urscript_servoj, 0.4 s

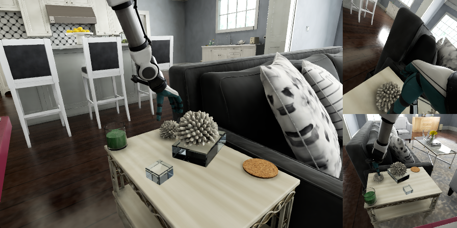R joints -34 56 -1 94 -121 11 136, 873 281 100, 1 1 -100, 96 29 1, 96, tips 15 -12 123, 21 106 124, 4 106 125, -13 106 122. Camera 439 -381 373, 53 78 -33, 81 -58 -5
servoj([-0.5987, 0.9694, -0.0128, 1.6409, -2.1185, 0.1942, 2.3712])
rq_move(0)
set_thumb([0.015, -0.012, 0.123])
set_index([0.021, 0.106, 0.124])
set_middle([0.004, 0.106, 0.125])
set_ring([-0.013, 0.106, 0.122])

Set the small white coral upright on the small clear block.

servoj([-0.5776, 1.0524, 0.0188, 1.5901, -2.1696, 0.2241, 2.4060])
rq_move(1)
set_thumb([0.015, -0.010, 0.124])
set_index([0.021, 0.102, 0.125])
set_middle([0.004, 0.103, 0.125])
set_ring([-0.013, 0.104, 0.122])
